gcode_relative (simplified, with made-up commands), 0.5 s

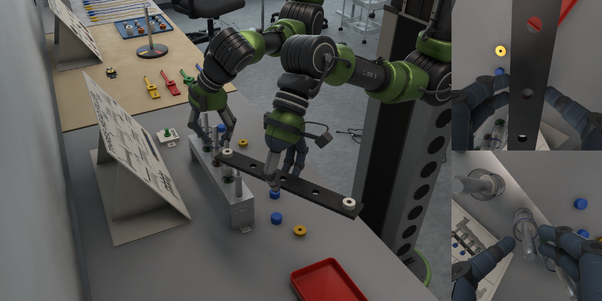R 527 11 970, -7 4 -100, -81 58 8, 25, tips 0 -22 145, 12 21 146, -12 21 147. L 485 268 1022, 0 0 -100, 88 48 0, 35, tips 0 27 145, 12 -25 146, -12 -25 146. Base. Camera 812 802 1549, -30 -75 -59, -92 40 -5

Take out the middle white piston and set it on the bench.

T1 G91 G1 X-0.5 Y-0.9 Z0.1 A0.0 B0.0 C0.0 S16.4
T1 M100 (thumb) 0.0 3.9 -0.4
T1 M100 (index) 0.0 -4.5 -0.2
T1 M100 (middle) 0.0 -4.1 0.5
T2 G91 G1 X0.8 Y-0.1 Z-0.3 A0.0 B0.0 C0.0 S20.1
